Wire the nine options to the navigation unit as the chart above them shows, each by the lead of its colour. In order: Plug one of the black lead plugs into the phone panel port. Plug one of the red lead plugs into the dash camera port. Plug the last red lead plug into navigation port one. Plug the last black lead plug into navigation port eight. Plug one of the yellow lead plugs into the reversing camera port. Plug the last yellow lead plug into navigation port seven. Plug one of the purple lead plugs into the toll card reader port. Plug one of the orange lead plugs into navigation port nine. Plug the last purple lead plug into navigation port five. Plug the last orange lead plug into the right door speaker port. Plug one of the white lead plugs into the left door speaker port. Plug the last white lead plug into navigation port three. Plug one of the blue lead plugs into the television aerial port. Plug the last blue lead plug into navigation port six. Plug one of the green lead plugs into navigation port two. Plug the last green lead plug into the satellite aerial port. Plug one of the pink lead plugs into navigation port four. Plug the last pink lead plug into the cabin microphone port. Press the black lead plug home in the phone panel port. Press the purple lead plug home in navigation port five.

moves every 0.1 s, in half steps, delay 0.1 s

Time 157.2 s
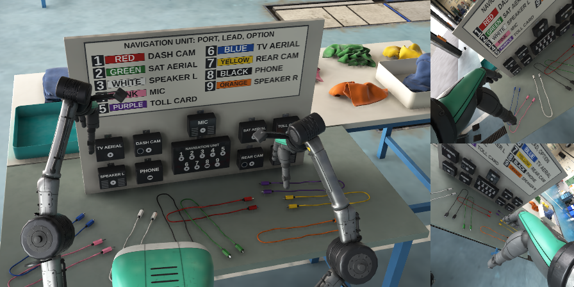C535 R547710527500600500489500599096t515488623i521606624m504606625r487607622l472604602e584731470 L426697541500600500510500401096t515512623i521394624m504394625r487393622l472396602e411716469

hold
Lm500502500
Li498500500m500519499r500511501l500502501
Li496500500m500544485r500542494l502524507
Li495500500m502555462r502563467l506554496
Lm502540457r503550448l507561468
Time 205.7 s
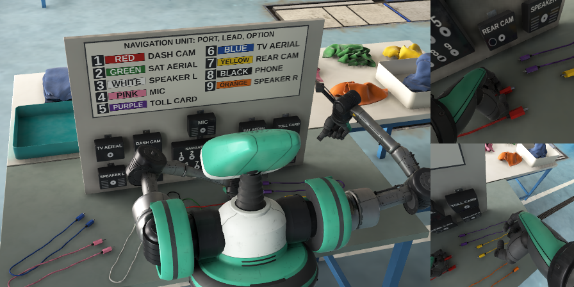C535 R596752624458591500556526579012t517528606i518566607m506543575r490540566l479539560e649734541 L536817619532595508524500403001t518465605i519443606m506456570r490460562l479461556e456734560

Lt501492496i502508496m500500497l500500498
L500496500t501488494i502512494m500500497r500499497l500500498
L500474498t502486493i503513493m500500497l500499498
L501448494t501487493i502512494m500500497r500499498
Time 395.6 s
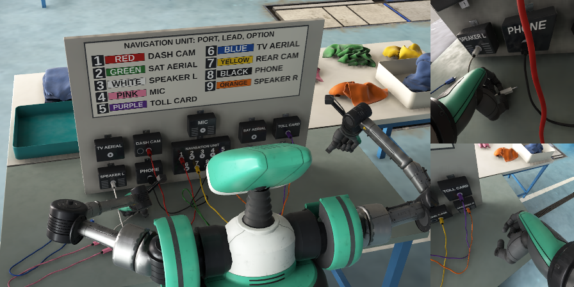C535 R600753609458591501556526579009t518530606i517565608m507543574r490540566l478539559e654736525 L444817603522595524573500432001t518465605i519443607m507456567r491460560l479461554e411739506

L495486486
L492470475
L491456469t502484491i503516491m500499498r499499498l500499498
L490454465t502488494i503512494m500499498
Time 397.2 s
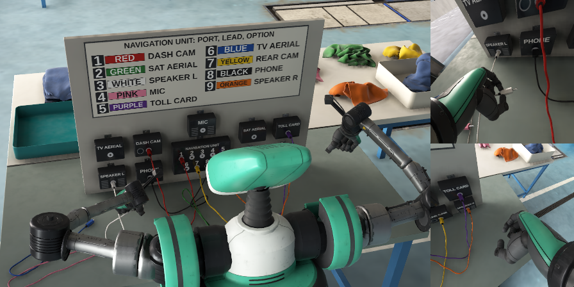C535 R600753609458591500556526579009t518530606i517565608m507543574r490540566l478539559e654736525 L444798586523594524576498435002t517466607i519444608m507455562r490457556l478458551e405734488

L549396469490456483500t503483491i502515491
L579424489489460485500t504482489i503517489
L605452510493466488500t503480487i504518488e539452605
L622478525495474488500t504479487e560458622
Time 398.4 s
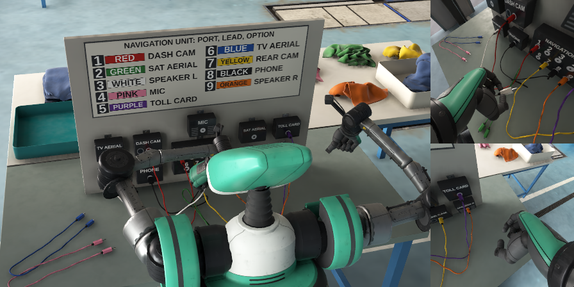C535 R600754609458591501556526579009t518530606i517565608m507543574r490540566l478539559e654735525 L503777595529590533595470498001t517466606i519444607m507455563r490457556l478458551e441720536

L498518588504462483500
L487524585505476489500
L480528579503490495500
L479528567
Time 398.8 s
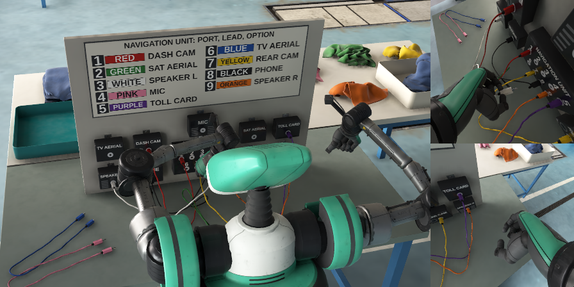C535 R600753609458591501556526579009t518530606i517565608m507543574r490540566l478539559e654735525 L506780611530586542589459521001t517466606i519444607m507455563r490457556l478458551e452725542

L480522553502500500500
L486512531
hold
Lt503481489i504517489m500500499
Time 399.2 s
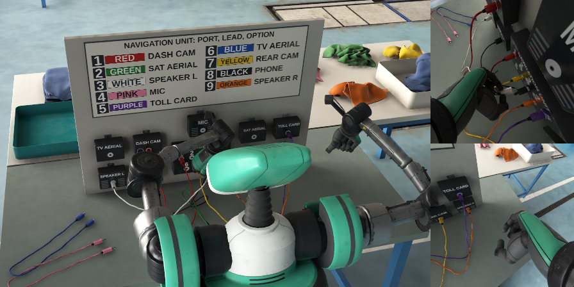C535 R600754609458591500556526579009t518530606i517565608m507543574r490540566l478539559e654735525 L503785625530585543588458523001t517466606i519444607m507455563r490457556l478458551e458729545

Lt503485492i503513492l500500499
Lt502490495i502509495r500499499
Lr500500499
L499500504498498500500l501500500
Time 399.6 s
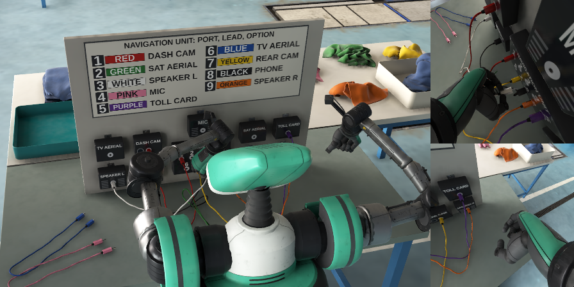C535 R600753609458591501556526579009t518530606i517565608m507543574r490540566l478539559e654735525 L502785625530585543588458523001t517466606i519444608m507455562r490456555l478458550e457729545

L498500508494494499500
L495500511490492498500
L495500513488492497500
L494500515490492498500
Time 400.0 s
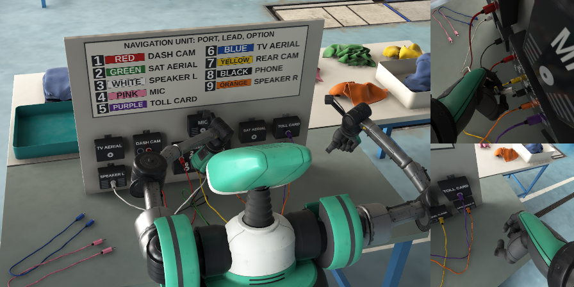C535 R600753609458591501556526579009t518530606i517565608m507543574r490540566l478539559e654735525 L502785626529586541586458528002t517466607i520444608m507455562r490457555l478458550e460730545

L495500519494494499500
L496500517
hold
hold
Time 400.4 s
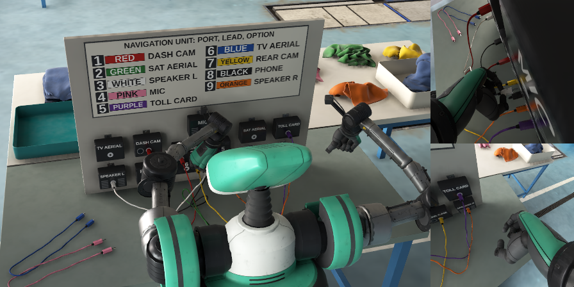C535 R600754609458591500556526579009t518530606i517565608m507543574r490540566l478539559e654735525 L500785630529588538584458533002t517466607i520444608m507455562r490457555l478458550e467731547

L498498500
hold
hold
L500500500500498500500
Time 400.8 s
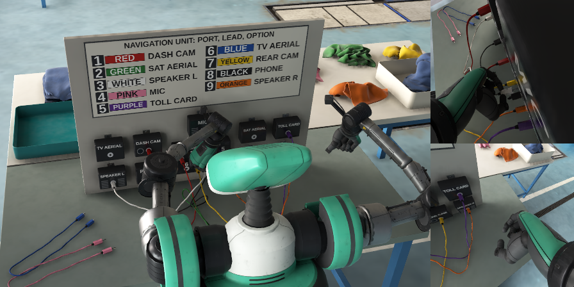C535 R600753609458591500556526579009t518530606i517565608m507543574r490540566l478539559e654735525 L500785630529588538585458533002t517466607i520444608m507455562r490457555l478458550e467731547

hold
L500498500498496500500
hold
L499500504500498500500
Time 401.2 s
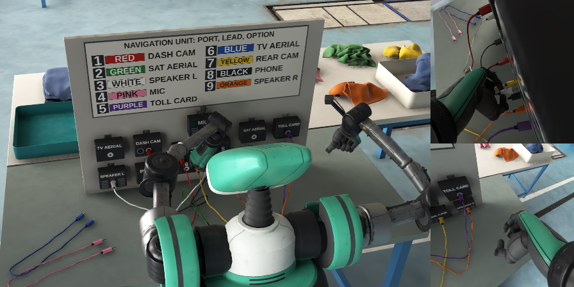C535 R600753609458591500556526579009t518530606i517565608m507543574r490540566l478539559e654735525 L500785630528588538584458535002t517466607i520444608m507455562r490457555l478458550e467731547

L500500508500498500500
L499500510
L498498508
L498498508t503489494i501510495r499500501l500500501
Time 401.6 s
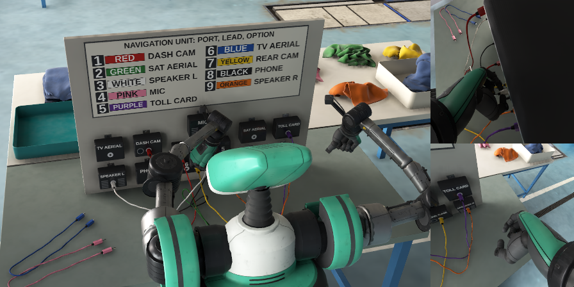C535 R600753609458591501556526579009t518530606i517565608m507543574r490540566l478539559e654735525 L500785632528588538583458536002t517466607i520444608m507455562r490457555l478458550e470731547

L498500510t503486492i501512493m500500501
L499500512t504484491i502514492
L497500512t503483490i501516490
L499498512t504482490i500518488
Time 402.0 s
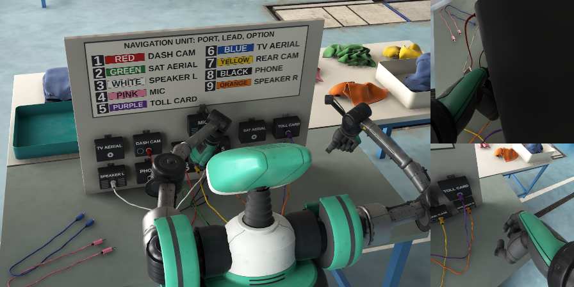C535 R600753609458591501556526579009t518530606i517565608m507543574r490540566l478539559e654735525 L500785633528588538583458537001t517465606i521444608m507455563r489457556l478458551e472732547

L499498512t505480488i503519487
hold
L497498512i504519488
L497498512
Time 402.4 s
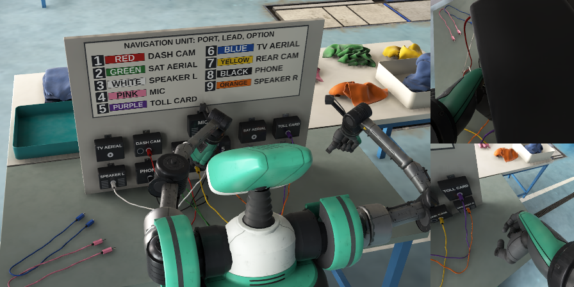C535 R600753608458591501556526579009t518530606i517565608m507543574r490540566l478539559e654735525 L500785634528588538583458536000t516465605i519444607m507455563r489457556l478458551e475732547

L497498512
L497498514
hold
L496498516t505481489
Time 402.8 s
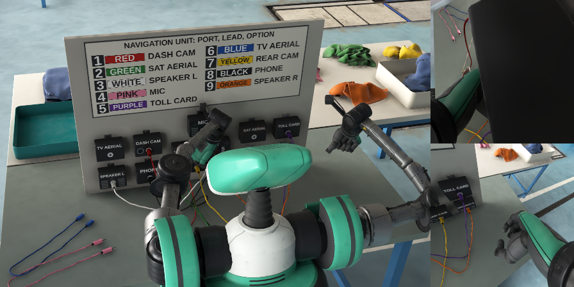C535 R600753608458591501556525579009t518530606i517565608m507543574r490540566l478539559e654735525 L500785634528588538583458537000t515464605i518443608m507455563r489457556l478458551e476732547

L494498515
L494498515
L497498512i505521485
L498496508
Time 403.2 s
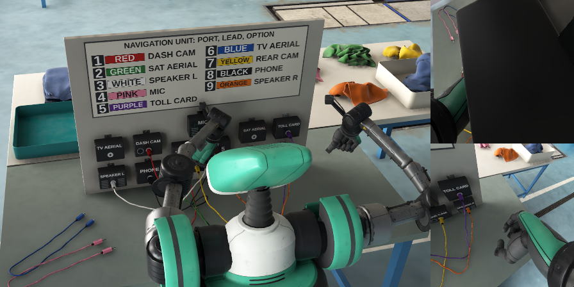C535 R600753609458591501556526579009t518530606i517565608m507543574r490540566l478539559e654735525 L500785636528588538583458537000t514463604i518443609m507455563r489457556l478458551e478732548

hold
hold
hold
L500498502
L500498498t504487493i504516489
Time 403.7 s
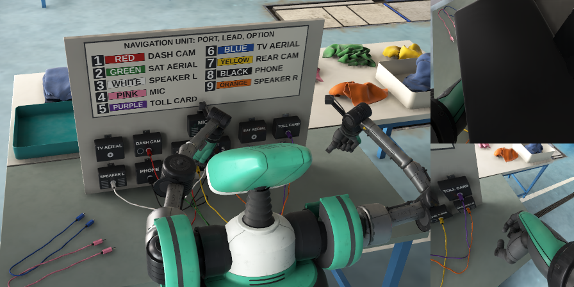C535 R600753609458591501556526579009t518530606i517565608m507543574r490540566l478539559e654735525 L500785636528588538583458537000t515463604i518443609m507455563r489457556l478458551e479733547

L500500498t501495498i501506497
Lt499500500i500500501
L502498499t500501500i500499500
Lt500502500i500499499
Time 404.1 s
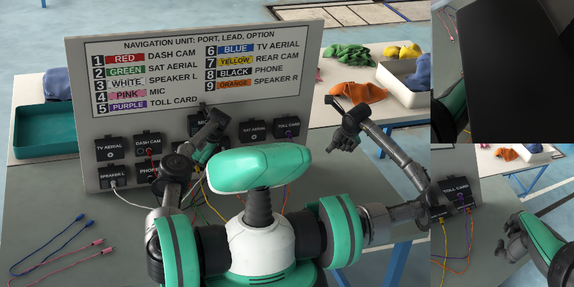C535 R600753609458591500556526579009t518530606i517565608m507543574r490540566l478539559e654735525 L500785636528588538583458536001t514464605i518442610m507455563r489457556l478458551e477732548

Lt500502500i500499499
Lt500506501i499494498m500501502r500501501l500501501
Lt501506502i499494498m500501505r500500503l500500503
Lt503503501m500502507r500501504l500501504
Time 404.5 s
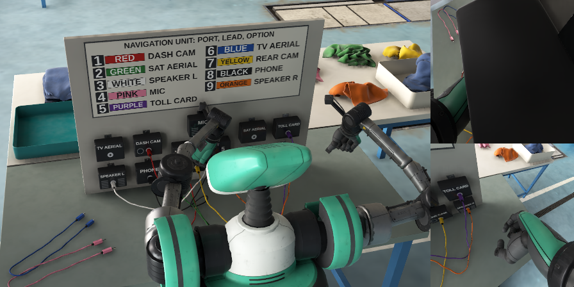C535 R600754609458591500556526579009t518530606i517565608m507543574r490540566l478539559e654735525 L500785636528588538583458536006t514467605i518438609m507455563r489457556l478458551e477732548

Li500500499m500501507l501502506
L499500498502500500500i500501500m500500506r501502506
L501500490507496504500l501500502
L502498482513494505500r500502503l501500502e449498499
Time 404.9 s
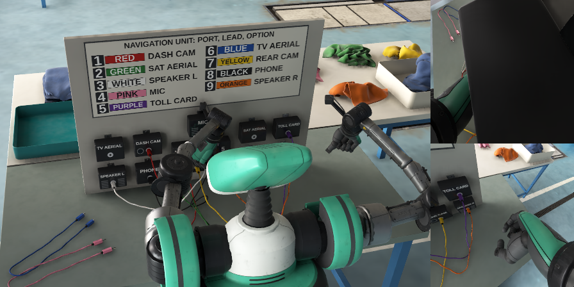C535 R600754609458591500556526579009t518530606i517565608m507543574r490540566l478539559e654735525 L500785635528588538583458536010t517470606i517435607m507457572r490458561l478460557e477732547

L506496477517492506500r500500502e445502496
L507496473517492506500
L508496475515492506500i500501500r500500501l500501501
L505498479513492505500
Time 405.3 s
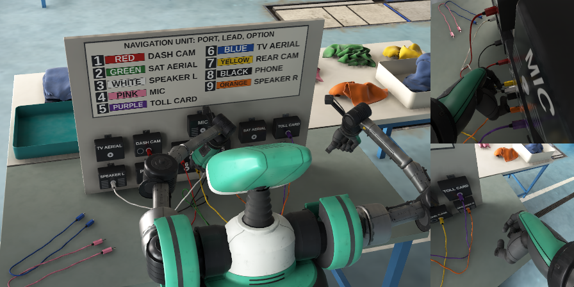C535 R600754609458591500556526579009t518530606i517565608m507543574r490540566l478539559e654736525 L501784631521584549583458536009t517470606i517435608m507457574r490460566l479460559e466732547

L503500488507496504500
L501500496
L500498500500500500500
hold
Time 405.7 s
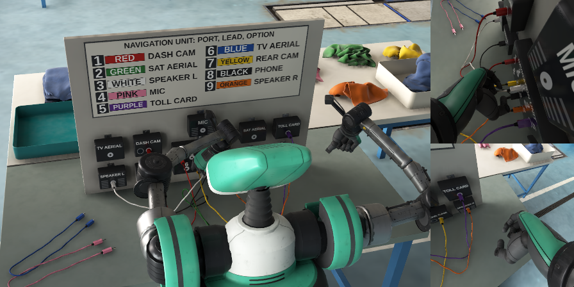C535 R600754609458591500556526579009t518530606i517565608m507543574r490540566l478539559e654736525 L501784629517582555583458536009t517470606i518435608m507457574r490460566l478461560e463731546

L500500500
L496502507496506499500
L494502515495514497500
L493502519493518496500
L493504519493518496500
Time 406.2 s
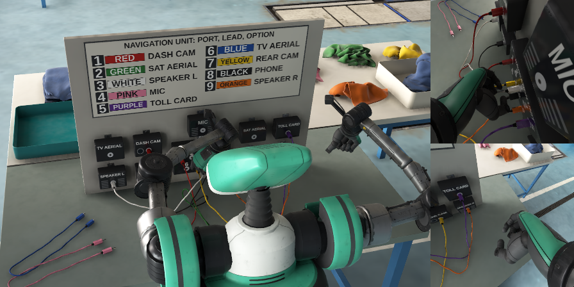C535 R600753609458591500556526579009t518530606i517565608m507543574r490540566l478539559e654736525 L501784630520583553585458533009t517470606i518435608m507457574r490460566l478461560e463731546

L495504519493518496500
L494502517492516498500
L496500509494510499500
L499500504
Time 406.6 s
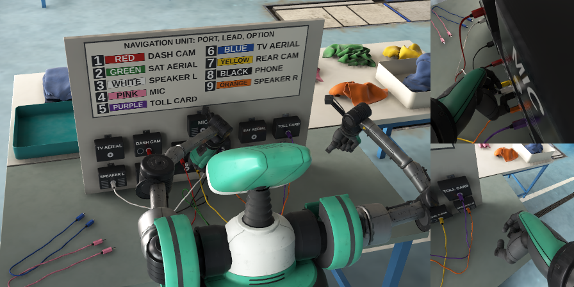C535 R600754609458591500556526579009t518530606i517565608m507543574r490540566l478539559e654736525 L500785634528585545587458525009t517470606i518435608m507457574r490460566l478461560e465732547

hold
Lt500498500i500503500
Lt500496500i500505500
Lt500496500
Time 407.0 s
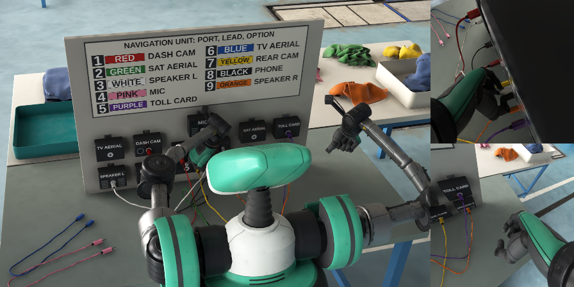C535 R600753609458591500556526579009t518530606i517565608m507543574r490540566l478539559e654736525 L500785635530585543587458524009t517470606i518436608m507457574r490460566l478461560e465732547

Lt500497500i500505500
Lt500498500i500505500
Lt500502500i500501500
Lt501495496i501507495m500500499r500500499l500500499
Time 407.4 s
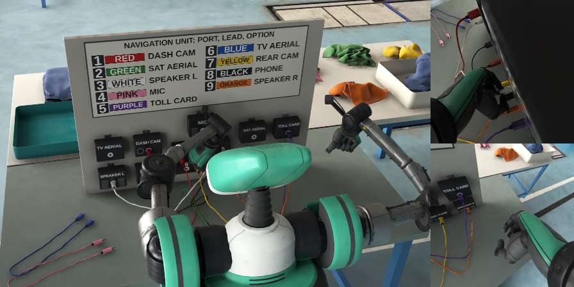C535 R600753609458591500556526579009t518530606i517565608m507543574r490540566l478539559e654736525 L500785635530585543587458524003t517467607i518441609m507457574r490460566l478461560e465732547

Lt502486492i503513491m500500497r500500497l501500497
Lt503481489i504517488
Lt502481490i504518489m500500497r500500497l501499497
Lm500500497r500500497l501499497
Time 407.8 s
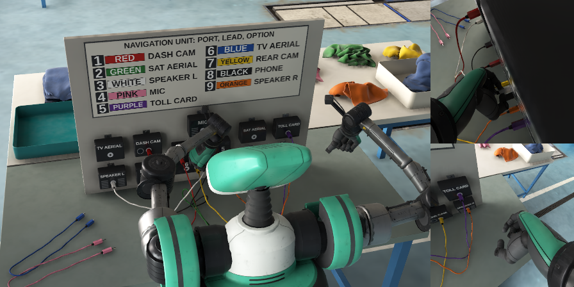C535 R600754609458591500556526579009t518530606i517565608m507543574r490540566l478539559e654736525 L500786635530585543587458524000t518464605i519443607m507456571r490460563l479461557e465732547

Lm500500497r500500497
Li504518488m500500497r500500497l500500498
Lm500500497r500500497l500500498
L500498502
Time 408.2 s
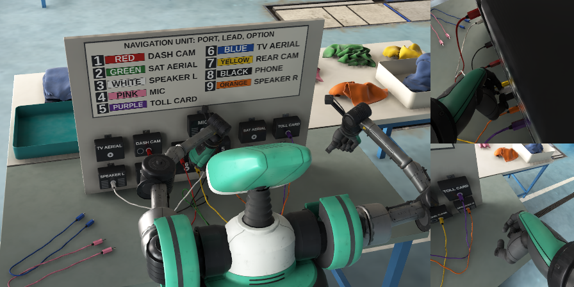C535 R600753609458591500556526579009t518530606i517565608m507543574r490540566l478539559e654736525 L500785635530585543587458524000t517464605i519443607m507456567r490460560l479460554e465732547

L500498506m500500497r500499498l500499498
L502496509
L501496511
L499496512t503483490m500499499r499499499l500499499
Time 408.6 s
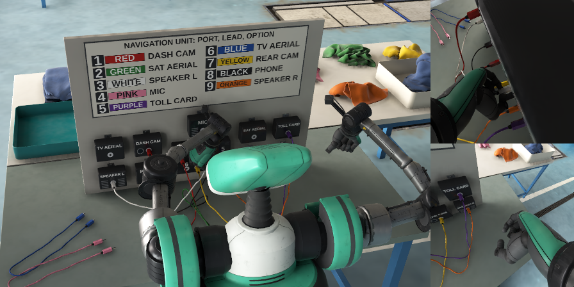C535 R600753609458591501556526579009t518530606i517565608m507543574r490540566l478539559e654736525 L500785635530585543587458524000t517464605i518443607m507456564r490459557l479459552e467733547

L499496512
L499496512
L498496514r500498499
L498496514
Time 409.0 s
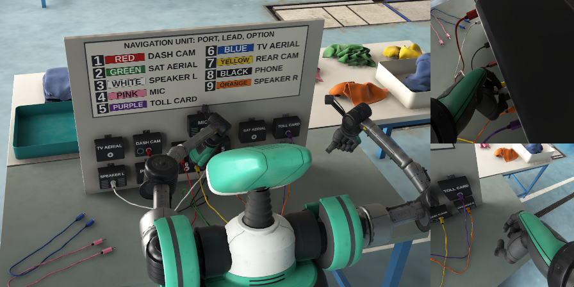C535 R600753608458591501556526579009t518530606i517565608m507543574r490540566l478539559e654736525 L500785636529585543587458524000t516463605i518442607m507455563r490459557l478458551e468733547

L498496514
L498496514
hold
hold
L498496514
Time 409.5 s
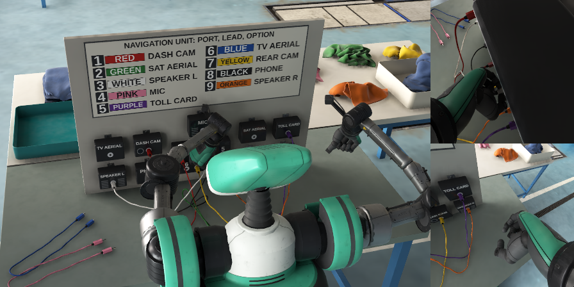C535 R600753608458591501556525579009t518530606i517565608m507543574r490540566l478539559e654736525 L500785636529585543587457524000t515463604i518442608m507455563r490457556l478458551e468733547

L498496516
L498496518
hold
hold
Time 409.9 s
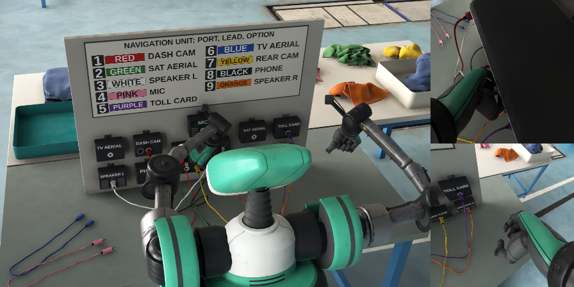C535 R600753608458591501556525579009t518530606i517565608m507543574r490540566l478539559e654736525 L500785637530585543587457524000t515462604i518441608m507455563r490457556l478458551e469733547

hold
hold
L498496508
L500496502
L500498498
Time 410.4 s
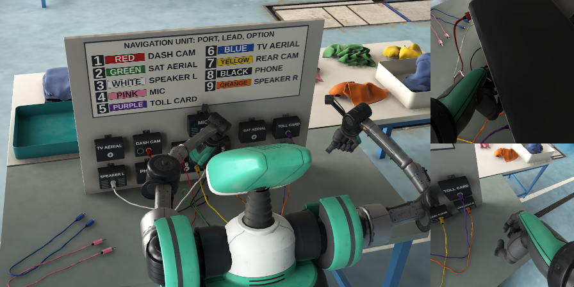C535 R600753608458591501556526579009t518530606i517565608m507543574r490540566l478539559e654736525 L500785636530585544587457524000t515462604i518441608m507455563r490457556l478458551e469733547

L501498494t503488494i503516491
Lt501496498i501506497
L503498497t499500500i499500500
Lt499501500i499499500
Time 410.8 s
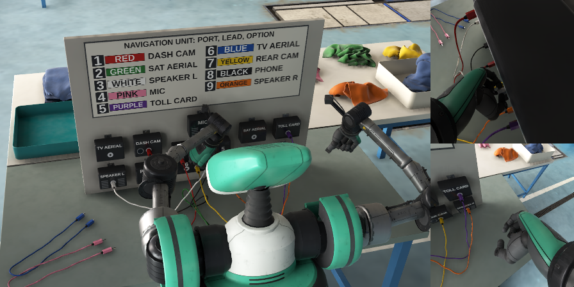C535 R600754609458591500556526579009t518530606i517565608m507543574r490540566l478539559e654736525 L500785636530585544587457524000t516463604i519441608m507455563r490457556l478458551e467732547

Lt499501499i500499499
Lt499502500i500499499
Lt500505501i500496499m500500502r500501501l500501501
Lt501505502m500501506r500501502l501502503
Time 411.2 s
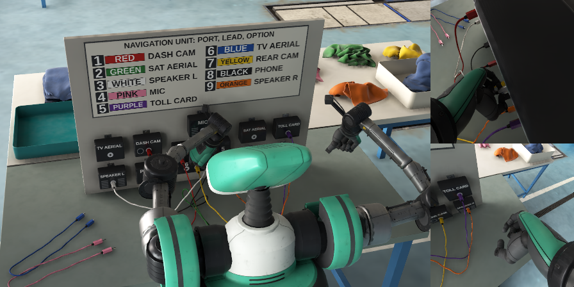C535 R600754609458591500556526579009t518530606i517565608m507543574r490540566l478539559e654736525 L500785636530585543587458524003t515465604i518438608m507455563r490457556l478458551e467732547

Lt502504501i500497499m500502507r500502506l501502505
Lt502502501i500499500m500501507r500501504
L499498498502500500500m499500505
L502498484506498501500r500502503l500500502
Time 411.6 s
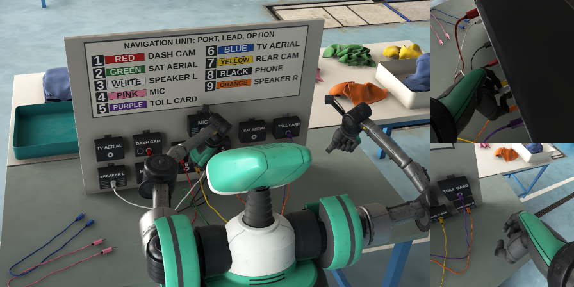C535 R600754609458591500556526579009t518530606i517565608m507543574r490540566l478539559e654736525 L500785635530585543587458524009t517470606i518435607m507457570r490459561l479461556e467732547

L507496471510496502500i500501500m500499502r500502503
L509496465512494503500r500501503l500500502
L508496469512494503500m500500501l500500502
L505498481r500499501
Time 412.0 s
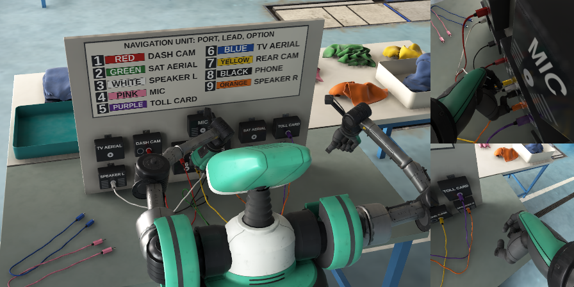C535 R600754609458591500556526579009t518530606i517565608m507543574r490540566l478539559e654736525 L501785631527583549588458523010t517471606i518435608m506456574r490461564l478461558e460731546

Lr500499501
L500500498500500500500r500499501
hold
hold
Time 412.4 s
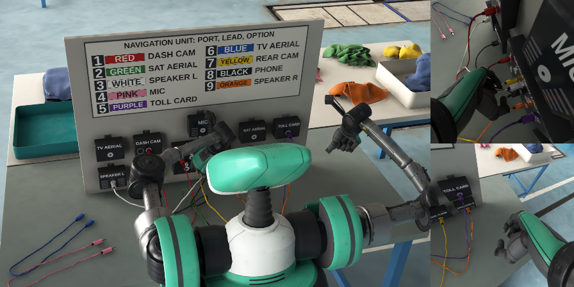C535 R600754609458591500556526579009t518530606i517565608m507543574r490540566l478539559e654736525 L502784629526581552588458523009t517471606i518436608m506457574r490460565l478461559e458731545

L504486474499500504500t500502500i499498500
L507472446499500506500
L510462426498500508500i500499500
L511460416496502509500
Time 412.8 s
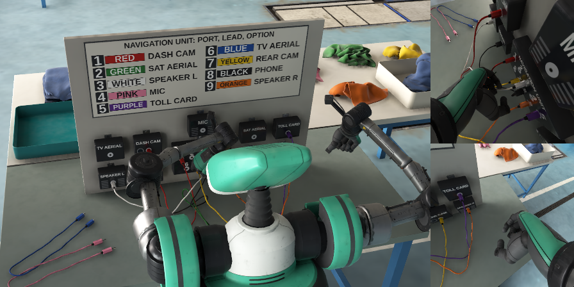C535 R600754609458591500556526579009t518530606i517565608m507543574r490540566l478539559e654736525 L503782623524582552588460523012t517472606i517434608m506457574r490460566l478461559e456729544

L509464409495510511500
L503474408495520513500
L490490411492536515500
L472502415492546516500
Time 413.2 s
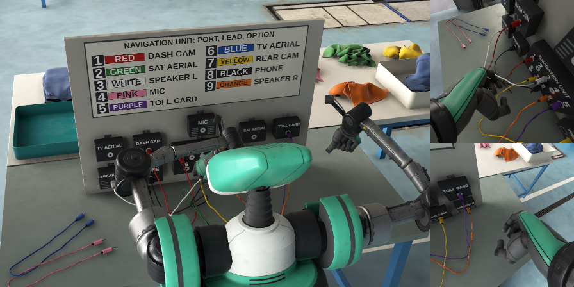C535 R600754609458591500556526579009t518530606i517565608m507543574r490540566l478539559e654736525 L504775605521585549593467517012t517473606i518434608m506457574r490460566l478461559e448723540

L436508426492542516500
L404506441495534513500
L382504454496524509500
L376500460497516505500
